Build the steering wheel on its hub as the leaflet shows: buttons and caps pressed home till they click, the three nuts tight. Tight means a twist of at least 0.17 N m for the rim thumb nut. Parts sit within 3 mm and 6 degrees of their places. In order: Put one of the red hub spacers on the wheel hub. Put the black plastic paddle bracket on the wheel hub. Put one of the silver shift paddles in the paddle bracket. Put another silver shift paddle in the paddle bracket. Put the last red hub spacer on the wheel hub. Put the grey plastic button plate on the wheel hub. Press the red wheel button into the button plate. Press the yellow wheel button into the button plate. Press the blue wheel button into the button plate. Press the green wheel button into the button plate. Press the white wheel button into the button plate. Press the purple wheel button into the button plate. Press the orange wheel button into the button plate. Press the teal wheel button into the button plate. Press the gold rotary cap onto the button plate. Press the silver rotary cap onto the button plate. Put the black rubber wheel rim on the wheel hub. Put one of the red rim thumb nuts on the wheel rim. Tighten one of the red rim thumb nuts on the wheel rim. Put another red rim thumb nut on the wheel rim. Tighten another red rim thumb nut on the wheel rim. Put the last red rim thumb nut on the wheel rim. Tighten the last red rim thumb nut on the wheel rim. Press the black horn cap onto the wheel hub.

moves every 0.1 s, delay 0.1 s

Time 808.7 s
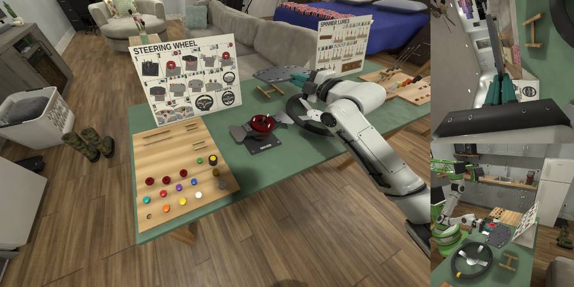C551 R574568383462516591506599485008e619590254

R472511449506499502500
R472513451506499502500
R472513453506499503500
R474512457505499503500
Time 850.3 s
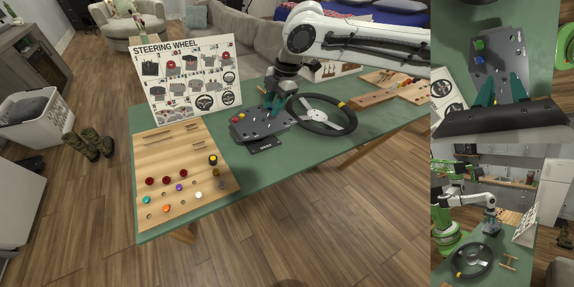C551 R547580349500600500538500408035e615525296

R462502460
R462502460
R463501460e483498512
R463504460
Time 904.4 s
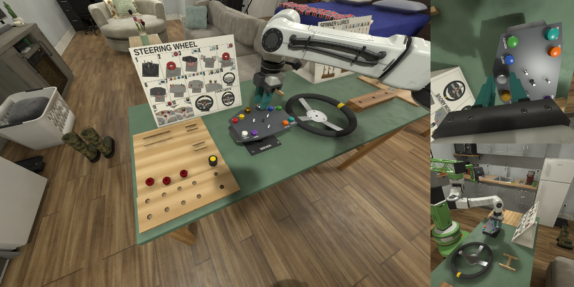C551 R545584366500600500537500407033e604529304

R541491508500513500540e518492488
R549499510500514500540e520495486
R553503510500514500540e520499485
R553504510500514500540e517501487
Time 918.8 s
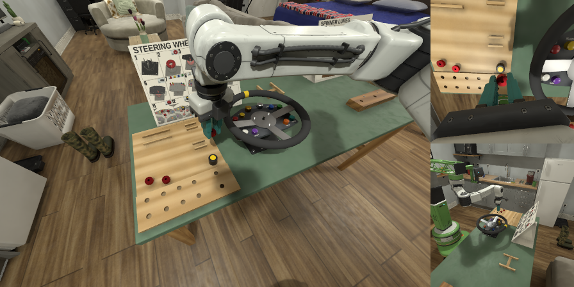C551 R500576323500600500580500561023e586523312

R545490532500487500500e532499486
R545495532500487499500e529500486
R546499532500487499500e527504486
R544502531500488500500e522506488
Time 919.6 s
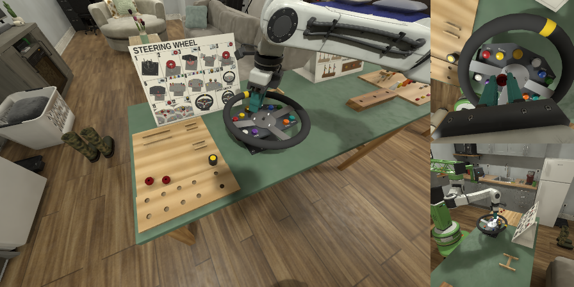C551 R534575348500600499555501583023e607525302

R500509501
R500505499
R500502499
hold
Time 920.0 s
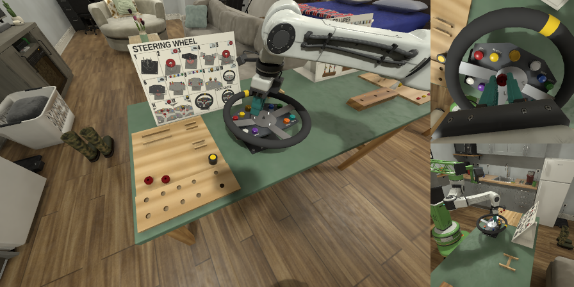C551 R536579349500600500554500584023e608528302

hold
hold
R500501500
R500503500
R500505500
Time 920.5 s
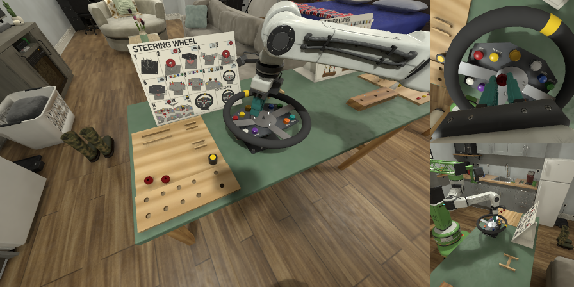C551 R536580349500600500554500584023e608528302

R500505499
R500505499
R500505500
R500506500
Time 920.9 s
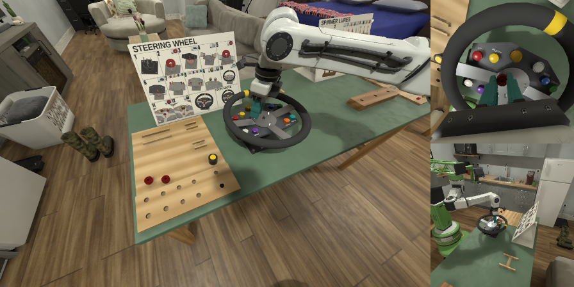C551 R536582348500600500554500584023e608529301

R500504500
R500500500
hold
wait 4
R500500500500504500500
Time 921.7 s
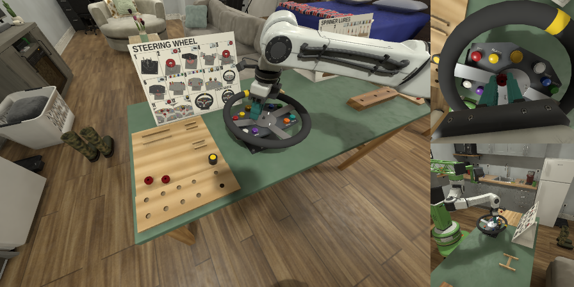C551 R536583348500600500554500584023e608530301

R500500501500524500500
R500500501500546500500
R500500501500558500500e500498500
R500500501500561500500
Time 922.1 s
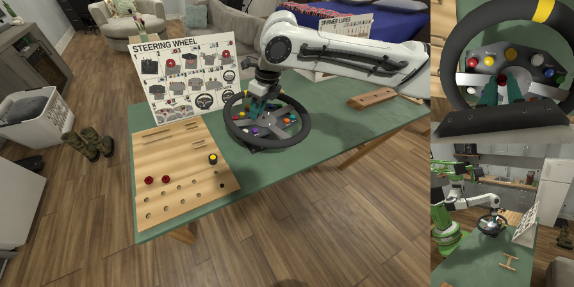C551 R536583348500600500572500570023e608531302

R500500501500561500500
R500500501500561500500e499499501
R500500501500560500500
R500500501500560500500
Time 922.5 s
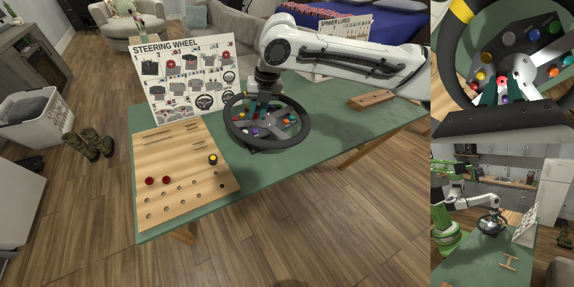C551 R536584348500600500600500490023e608531302

R500500501500561500500e500498500
R500500501500561500500
R500500501500561500500
R500500501500561500500e500500500
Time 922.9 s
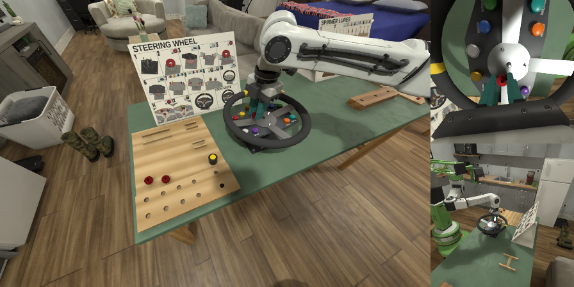C551 R536584348500600500547500412023e608530302

R500500500500560500500
R500500500500556500515e500499500
R501500500500536500503
R501500500500512500500
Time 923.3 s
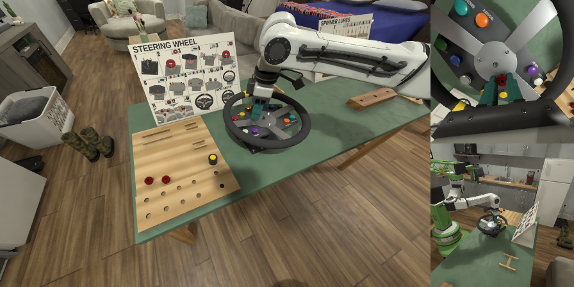C551 R536584348500600500465500406023e608531302

R500500500500490500500
R500500500500476500500
R500499500500469500500
R500499500500470500500e501496500
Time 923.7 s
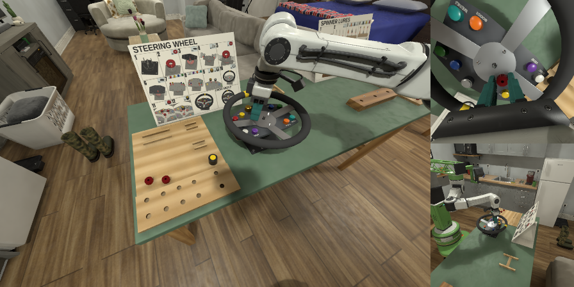C551 R536584349500600500469500405026e608531302

R500500500500481500500
hold
R500499500
hold
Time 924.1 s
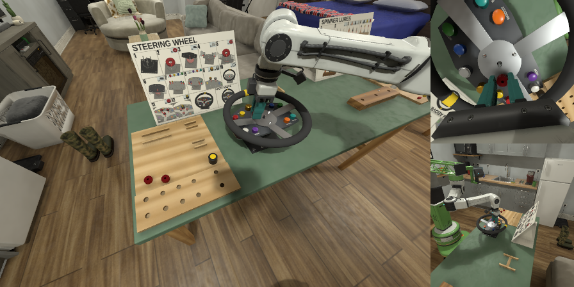C551 R536583349500600500498500400026e608529302

hold
R500500496
R501501494
R508501495e506497495
R514501496
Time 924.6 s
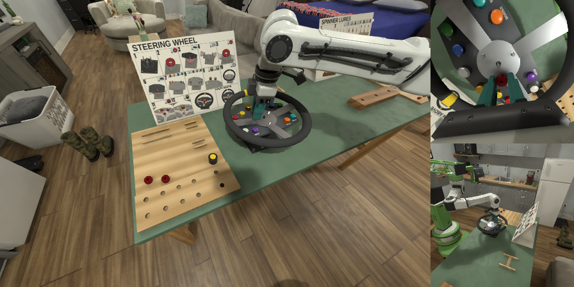C551 R536583348500600500497500400027e608529301

R512501502
R504501507
R494500508
R486499505
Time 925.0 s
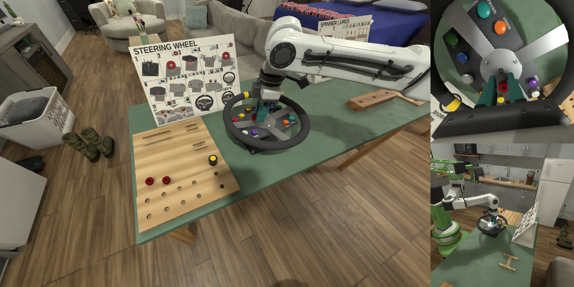C551 R539586349500600500497500400026e610531300

R480499505501500500500
R481499504
R487499499
R496499493
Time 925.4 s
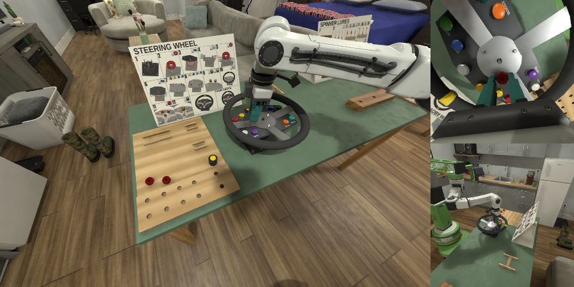C551 R533586349500600498498498400027e605531303

R506499493
R514499495
R519499495e515498490
R518499497e512496492
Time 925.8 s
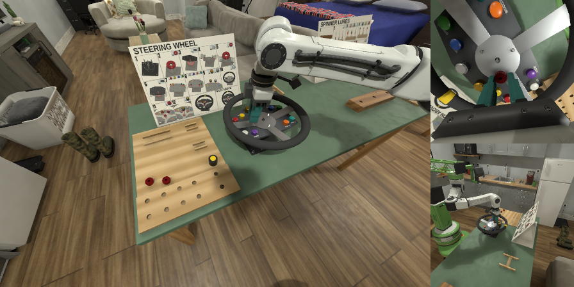C551 R535586348500600501498501400027e608532302

R513499502
R504499507
R494499508
R486500505
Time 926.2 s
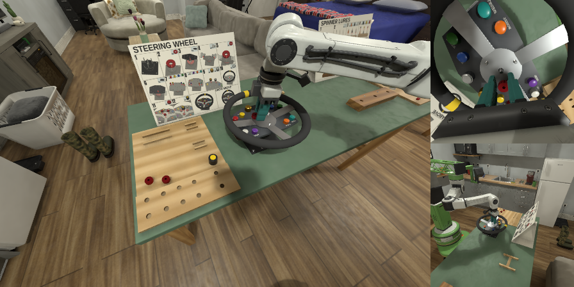C551 R539585349500600499498499400027e610530300

R481499505
R482499504
R488499499
R496499494
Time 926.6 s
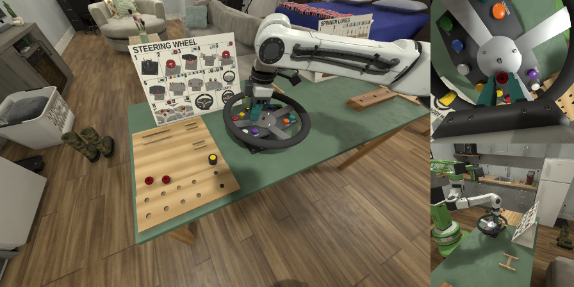C551 R533585349500600498498498400027e605530303

R506499493
R514500495
R519500495
R518500496e513498491
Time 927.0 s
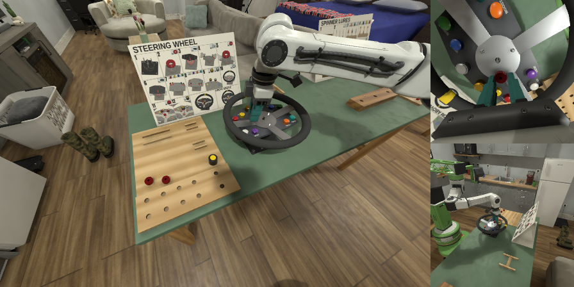C551 R535584348500600501498501400027e608530302

R512500502e507496497
R504500507
R494499507
R486499505
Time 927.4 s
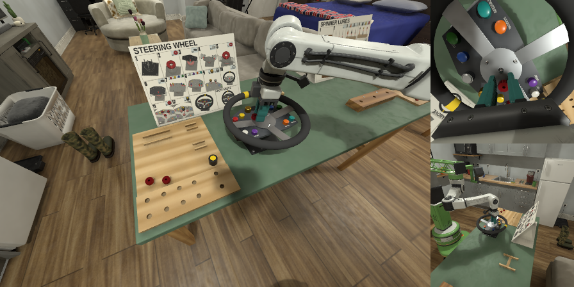C551 R539585349500600500498500400027e610530300

R481499505
R482499504
R488499499
R496499493
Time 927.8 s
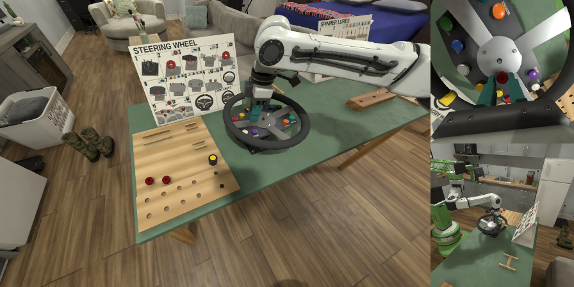C551 R534586349500600498498498400027e605531303

R505499493
R514499495
R519499496
R519499496e513498491
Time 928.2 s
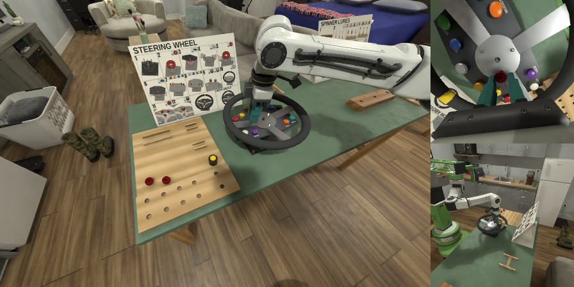C551 R535585348500600501498501400027e608531302

R512500502e507496497
R504500507
R494500508
R486499505
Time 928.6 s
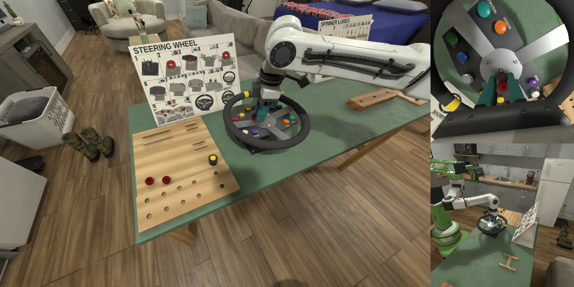C551 R539585349500600500498500400026e610530300

R481499505
R482498504
R488498499
R494498493
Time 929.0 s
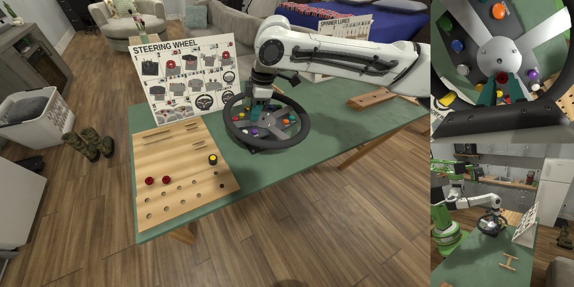C551 R533585349500600498498498400027e605530303

R498499493
hold
hold
R507500496
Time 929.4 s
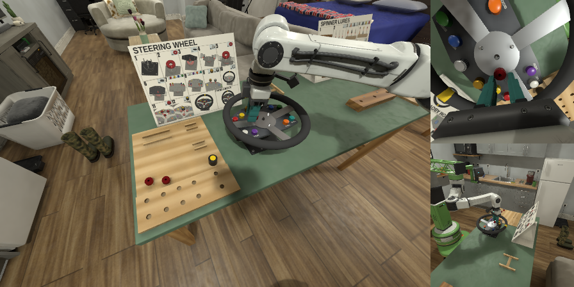C551 R532585348500600500498500400027e606530303

R514500496
R520500496
R519500496
R513500501e507496497
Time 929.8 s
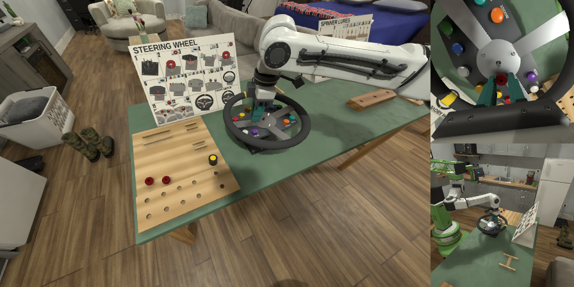C551 R536585348500600501498501400027e609531301

R504500507
R494499507
R486499505
R481499505
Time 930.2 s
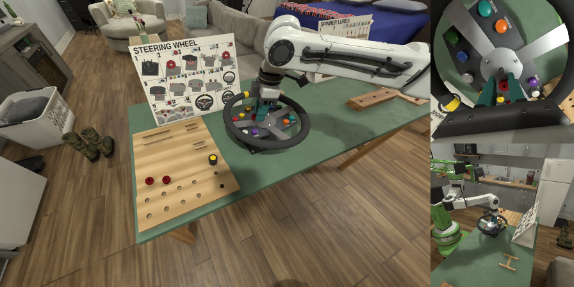C551 R539585349500600499498499400027e609530301

R482499504
R488499499
R496499493
R506499493
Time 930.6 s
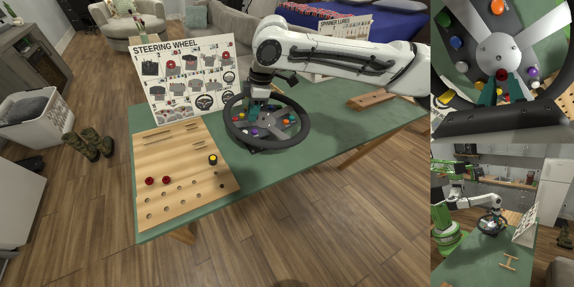C551 R532585349500600499498499400026e605530304

R514499495
R519499495
R519500496
R514501502
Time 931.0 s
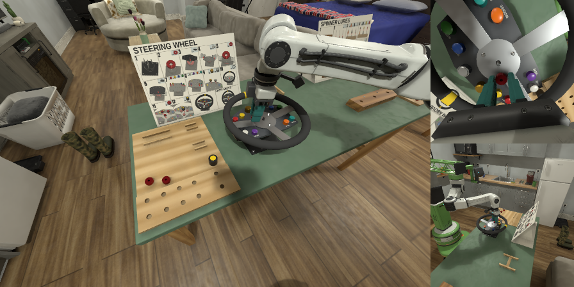C551 R535585348499600501498501400027e609531301

R505501507e499496501
R494500507
R486499505
R480499505
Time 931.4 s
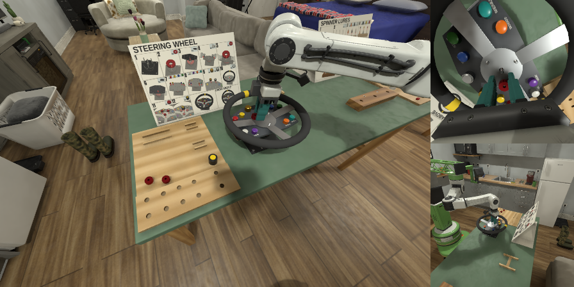C551 R539585349500600499498499400027e609529301

R481499504
R487499499
R496499494
R506499493
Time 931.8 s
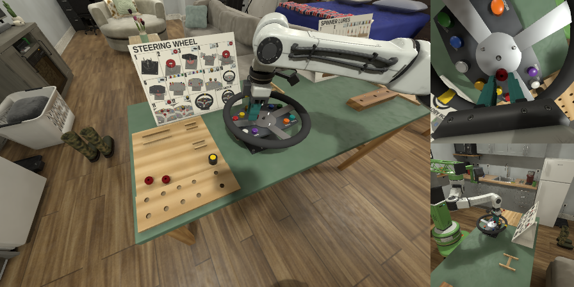C551 R532584349500600499498499400026e605529303

R514499495
R519500495
R519500496
R514500502
